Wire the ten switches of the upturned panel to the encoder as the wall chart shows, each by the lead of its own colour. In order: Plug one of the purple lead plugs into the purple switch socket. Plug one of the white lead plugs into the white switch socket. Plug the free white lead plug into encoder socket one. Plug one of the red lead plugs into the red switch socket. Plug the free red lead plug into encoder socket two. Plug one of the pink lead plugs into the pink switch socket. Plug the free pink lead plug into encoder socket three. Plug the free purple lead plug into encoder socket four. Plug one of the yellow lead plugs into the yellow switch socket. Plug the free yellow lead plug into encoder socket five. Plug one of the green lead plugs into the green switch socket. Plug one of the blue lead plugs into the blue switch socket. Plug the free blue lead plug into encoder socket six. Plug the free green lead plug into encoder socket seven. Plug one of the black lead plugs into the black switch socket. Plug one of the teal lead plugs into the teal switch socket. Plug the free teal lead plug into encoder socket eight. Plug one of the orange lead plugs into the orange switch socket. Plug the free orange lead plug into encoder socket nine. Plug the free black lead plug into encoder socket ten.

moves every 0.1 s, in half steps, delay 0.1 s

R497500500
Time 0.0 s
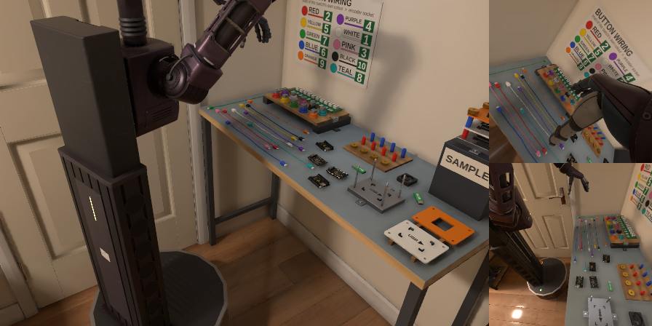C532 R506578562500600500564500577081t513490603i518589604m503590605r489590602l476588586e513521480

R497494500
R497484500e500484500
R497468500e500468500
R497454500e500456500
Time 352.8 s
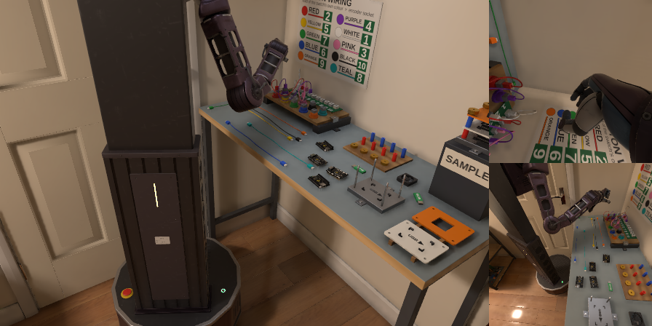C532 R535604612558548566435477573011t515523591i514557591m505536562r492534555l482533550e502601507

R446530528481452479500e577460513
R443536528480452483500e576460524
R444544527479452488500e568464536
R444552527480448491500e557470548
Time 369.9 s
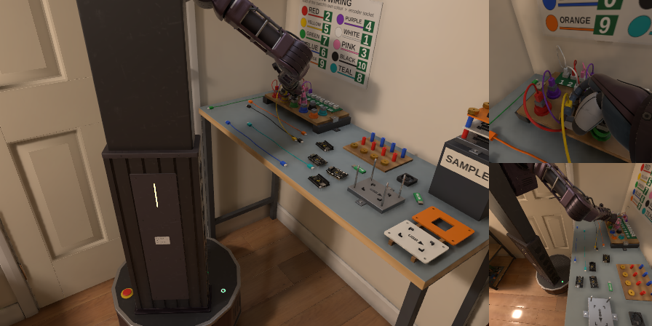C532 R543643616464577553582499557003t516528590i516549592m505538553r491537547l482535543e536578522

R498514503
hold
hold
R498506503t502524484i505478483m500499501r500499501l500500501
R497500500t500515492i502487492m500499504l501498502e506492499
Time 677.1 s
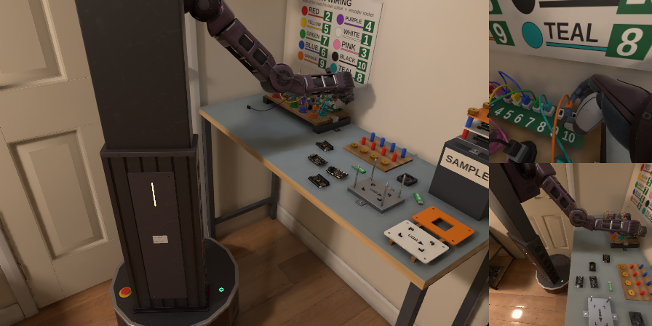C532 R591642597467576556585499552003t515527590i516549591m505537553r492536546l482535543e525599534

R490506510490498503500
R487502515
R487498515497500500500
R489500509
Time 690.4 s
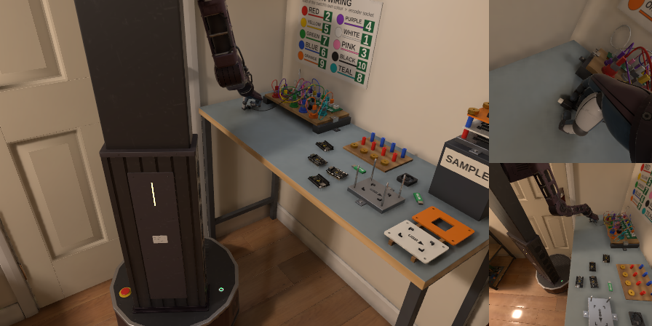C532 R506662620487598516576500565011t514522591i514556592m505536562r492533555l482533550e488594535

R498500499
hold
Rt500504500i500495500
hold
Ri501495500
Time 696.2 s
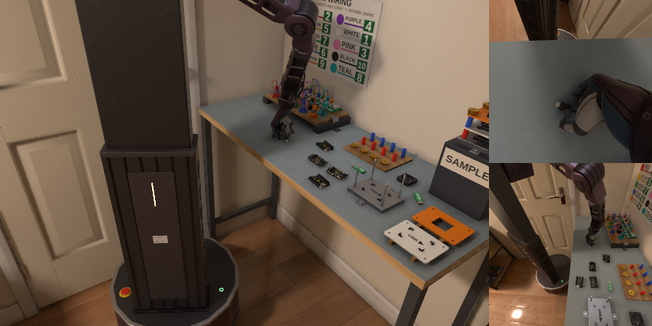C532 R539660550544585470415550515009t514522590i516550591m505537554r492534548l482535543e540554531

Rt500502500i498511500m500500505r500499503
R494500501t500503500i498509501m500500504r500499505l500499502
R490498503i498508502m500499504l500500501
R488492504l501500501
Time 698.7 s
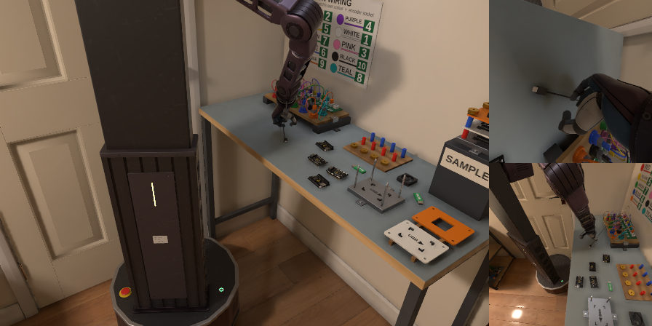C532 R541652557556580520427537558012t514522591i514557592m505536562r492534555l482533550e534551501

R512500494528548505500
R510498493521552508500
R506498492514554508500
R505498493509554509500
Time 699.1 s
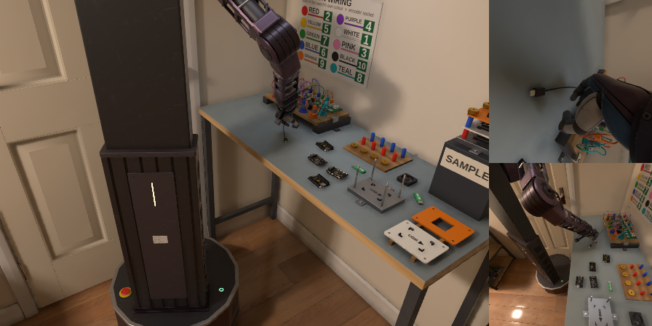C532 R544651556559578518449519584012t514522591i514557592m505536562r492534555l482533550e519561488

R505498493504556508500
R505496493501556506500
R502496494498554503500
R502496494495554504500e415556516
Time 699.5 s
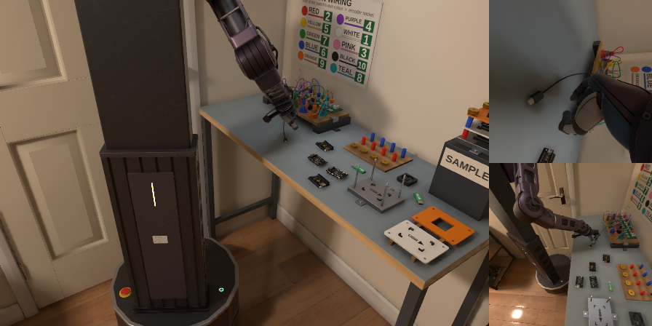C532 R546651553558581498484514598012t514522591i514557592m505536562r492534555l482533550e504570484

R502496494495554504500
R500496493493556503500e433550536
R500496493491556499500e453540538
R499496494490556497500e472532539
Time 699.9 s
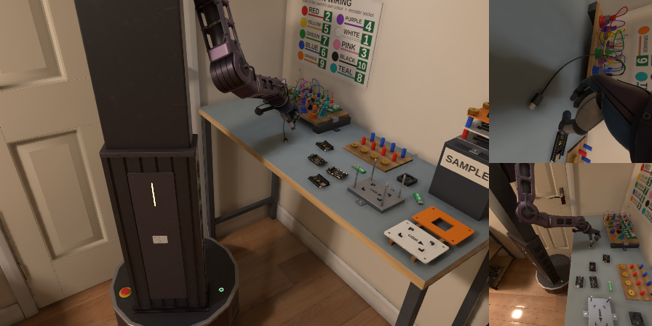C532 R546651551550583475521517596012t514522591i514557592m505536562r492534555l482533550e489580489

R499496494489556495500e486528541
R498496496489554495500e497524542
R498496496489554492500e506520543
R498496496486554488500e500522552
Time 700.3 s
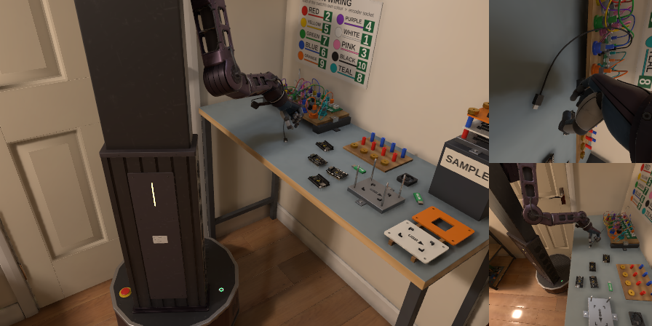C532 R546650548537580452556522580012t514522591i514557592m505536562r492534555l482533550e485586496

R495498497486552485500
R490500497488550482500
R484504498489550477500e461530573
R480508501490546473500e452528579
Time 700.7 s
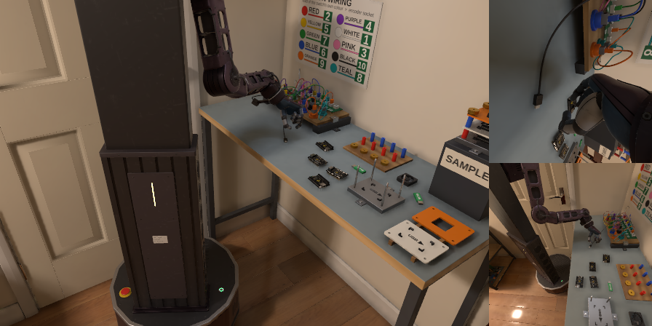C532 R545649546523572435583521552012t514522591i514557592m505536562r492534555l482533550e483591508

R475510504492538470500e452520574
R474516506495530469500e472510554
R478522507499518477500e491506533
R485526504499510487500
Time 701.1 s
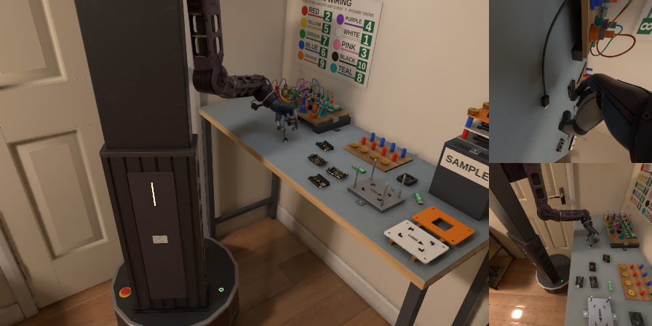C532 R540651546516565426597505526012t514522591i514557592m505536562r492534555l482533550e474595521

R490518503
hold
hold
hold
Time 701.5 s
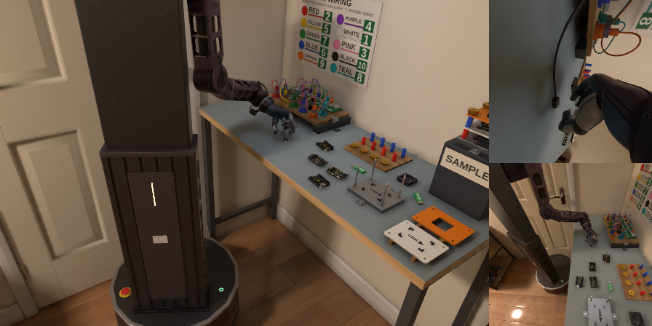C532 R538655547516564425598500521012t514522591i514557592m505536562r492534555l482533550e474595524

hold
R502516501e498500513
R503530500e495502524
R500532500e498502523
R499524502
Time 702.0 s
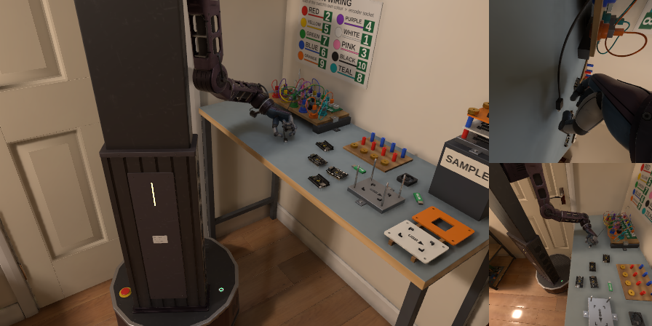C532 R539658547516564425598500521012t514522591i514557592m505536562r492534555l482533550e474595526

R499514502
R497508500
R497504500
Ri500498499
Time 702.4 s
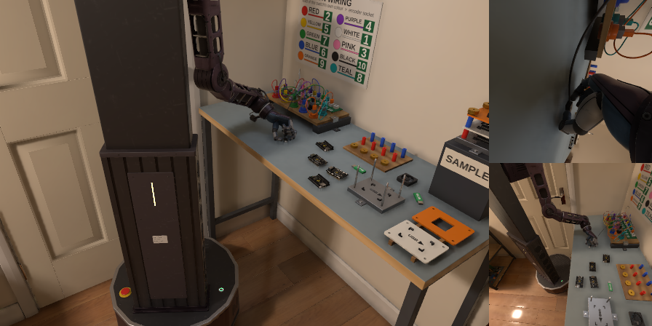C532 R539661547516564425598500521011t514522591i514557592m505536562r492534555l482533550e474596529

Rt501505498i501492497m500500499r500500499l500500499
Rt502511495i503487494m500500497r500500497l500500498
Rt502517492i503483491l501500498
Rt502515494i502487494m500500497l501500498
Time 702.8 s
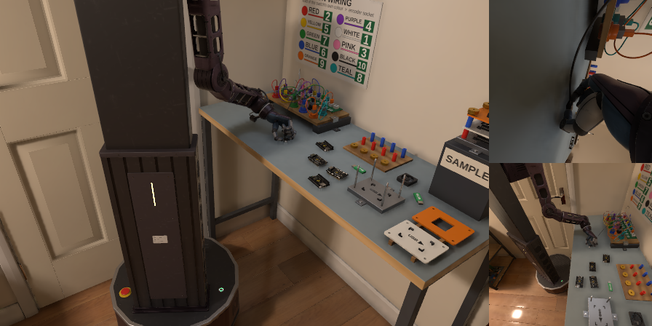C532 R538662547516564425598500521004t514526589i516550589m505536561r492534554l482533549e474596529

Rt502515494m500500497r500500498l501501498
Rt503515493i500487494r500500498l500500498
Rt503516491i500486493m500500497r500500498l500500498
Ri500485492r500500498l500500498
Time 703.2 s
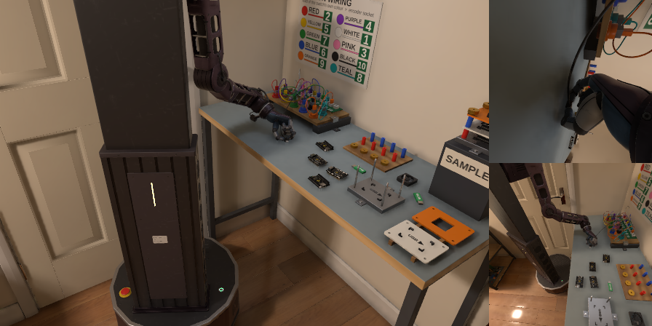C532 R539661547517564425598499521002t514528590i518549590m505536557r492534551l483533546e474595529

hold
Rm500500498r500501498l500501498
R501492498507498505500
R503478500513496509500e495496465
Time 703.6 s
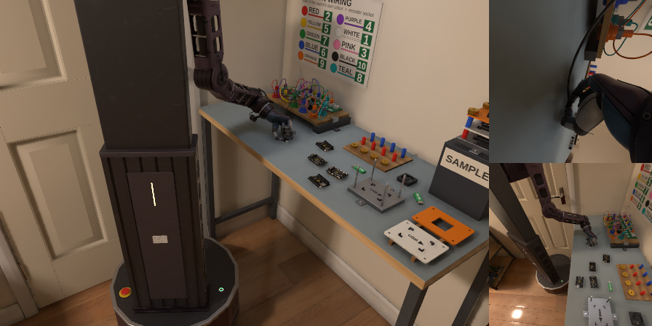C532 R538661547517564425598500521002t514528590i516549590m505536555r492534549l482534544e474596529

R504458501524494515500i502486491m500501499r500501499l500501499e501492440
R508442503535494520500t503511493i501490494m500501499e507488424
R513430506543492523500t502511494e512486425
R517422510546490525500t502513492i502489493m500501499r499501499e523482426
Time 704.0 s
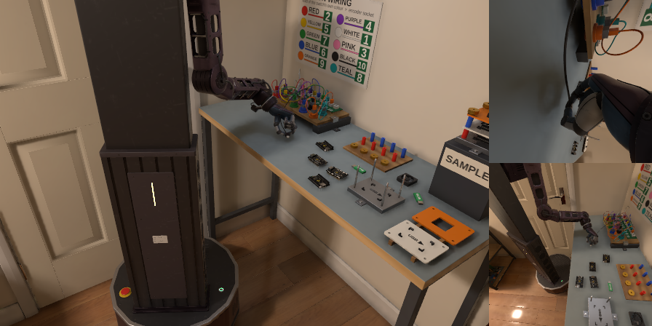C532 R540655548512577437597505525003t515528591i516549591m505537553r492535548l482535543e474594518

R521420512549490525500t502514492i501487492e532476430
R525418513550490523500t502516491i501486491e537474438
R528416515551490521500t502517490i503485491e549466437
R533416519552488517500e566454427
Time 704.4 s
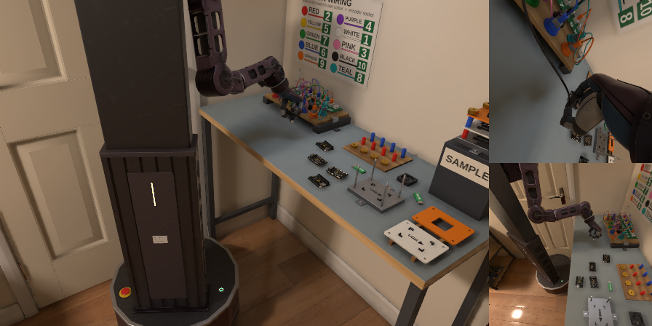C532 R543640551501594466593512535003t515528590i515549591m505538552r491536547l482535543e479590504

R538418522552488513500e580440422
R544420524555488509500e569440434
R552422530554488506500
R563426535555486502500
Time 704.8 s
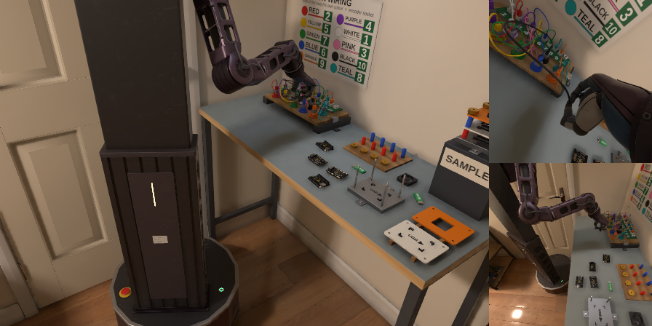C532 R551623556493600501588506546003t515528590i516549591m505538552r491536547l482535543e493580490

R581434545554486504500
R598444552552488510500
R608468559544492521500
R610494563534496531500
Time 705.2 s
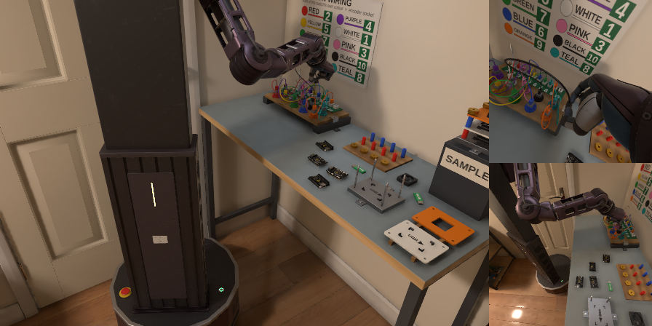C532 R566610565486592536583491555003t514528590i516549591m505538552r491536547l482535543e506572488

R598514569525500530500
R583524573519504525500
R564528569510504517500
R549528562
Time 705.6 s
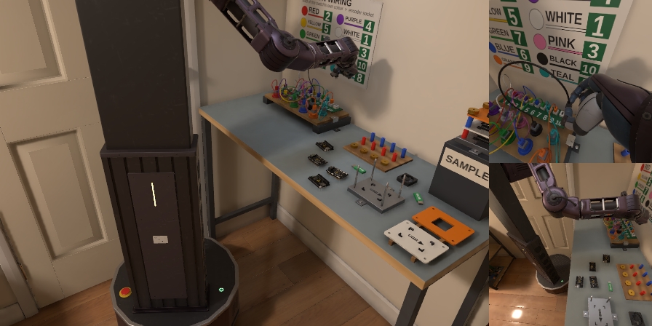C532 R585611579468579553584497555003t514528590i516549591m505538552r491536547l482535543e524569507

R537524551500502503500
R527520541
R514510525
hold
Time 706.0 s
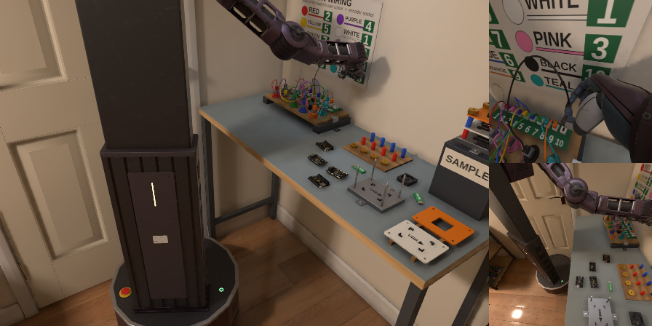C532 R594616590465576555584500554003t514528590i516549591m505538552r491536547l482535543e531567526

R497500500t503516491
Rt502511494i501490493
Rt502507496i501493496r500501499
hold
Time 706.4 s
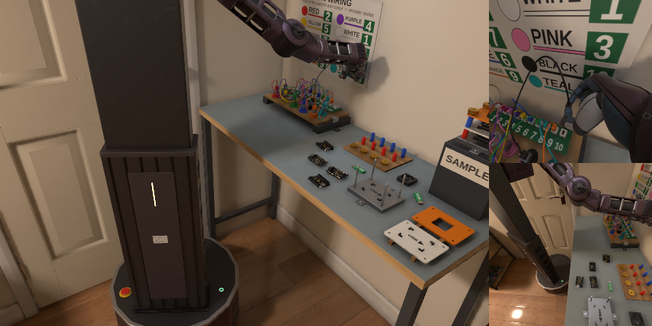C532 R594616591465576555584500554003t515528590i515549591m505538552r491536547l482535543e532566528

Ri501494496r500501500
R494498501
hold
hold
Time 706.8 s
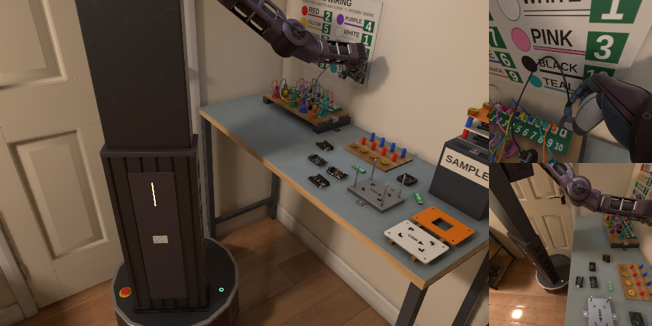C532 R594616591466576555584500554003t515527590i515549591m505538552r491537547l482535543e532566528

hold
R496504502e501506506
R496516502e501520506
R497534500e502534504
R497548500e503544507
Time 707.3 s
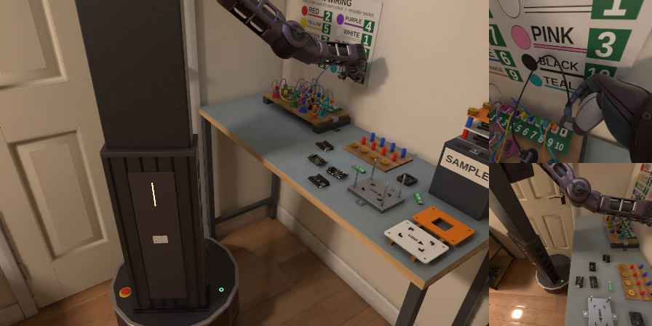C532 R594618592465576555584500554003t515527590i515549590m505538552r491537547l482535543e531568528

R497558500t500507497e501546513
R497552500e500544510
R497546500e501542506
R497540500e502542504
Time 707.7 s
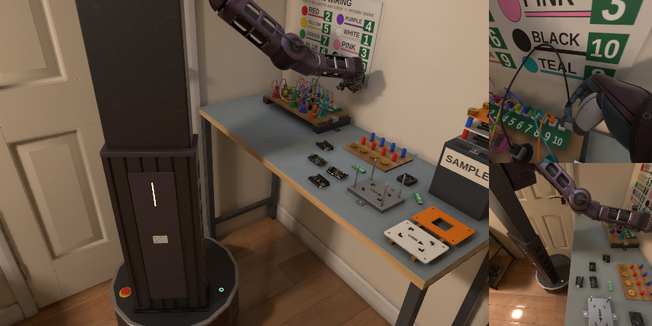C532 R594629592465576555584500554003t515527590i515549590m505538552r491537547l482535543e531577529

R497540500e500542503
R497540500e502542501
R497538500e501544498
R497528500e502540494
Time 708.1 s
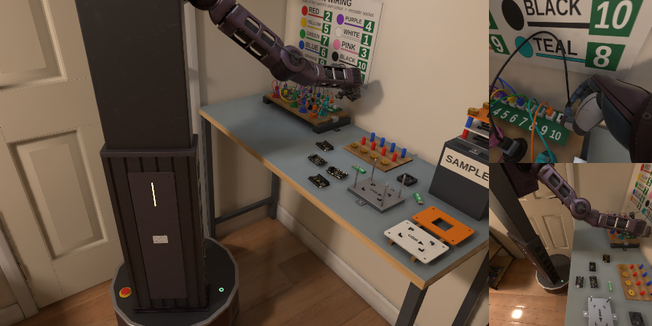C532 R594638591465576555584500554003t515527590i515549590m505538552r491537547l482535543e531586529

Re501522496
R496502499
hold
hold
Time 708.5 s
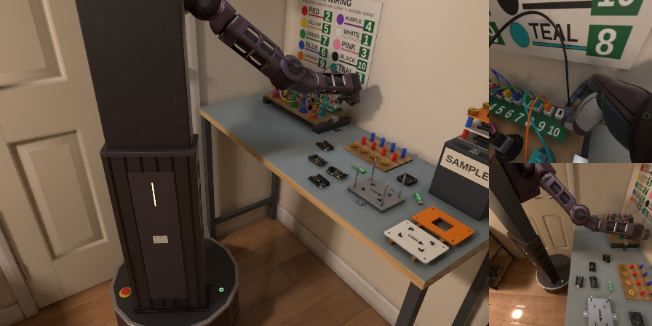C532 R594641591465576555584500554003t515527590i515549590m505538552r491537547l482535543e531592528

hold
hold
hold
hold
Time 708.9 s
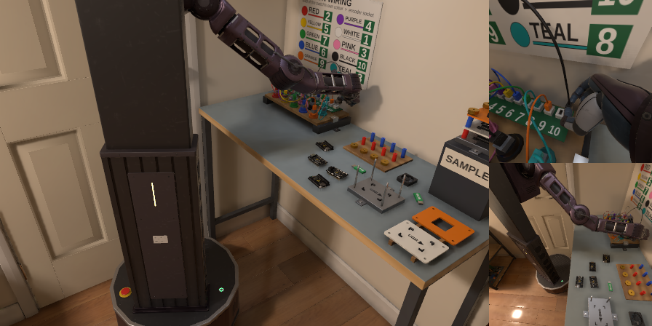C532 R594641591465576555584500554003t515527590i515549590m505538552r491537547l482535543e531592528

hold
hold
hold
hold
